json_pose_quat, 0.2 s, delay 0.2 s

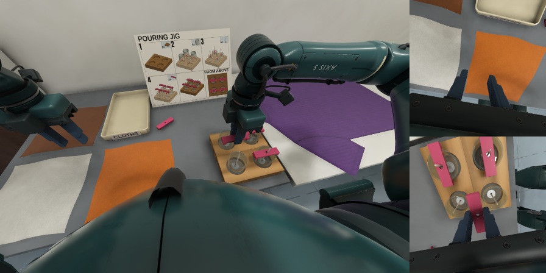R 327 -153 137, -1 0 -100, -100 -3 1, 22. L 381 280 162, 0 0 -100, 0 -100 0, 39. Base. Head -12 52. Camera 103 -15 446, 61 -12 -78, -20 -98 0
{"right": {"position": [0.327, -0.153, 0.137], "rotation": [0.004, 0.719, -0.695, -0.001], "gripper": 0.022}, "left": {"position": [0.381, 0.280, 0.162], "rotation": [0.002, -1.000, 0.000, -0.001], "gripper": 0.039}, "base": [0.000, 0.000, 0.000], "head": [-0.201, 0.900]}

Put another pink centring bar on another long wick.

{"right": {"position": [0.310, -0.154, 0.134], "gripper": 0.016}, "head": [-0.199, 0.899]}
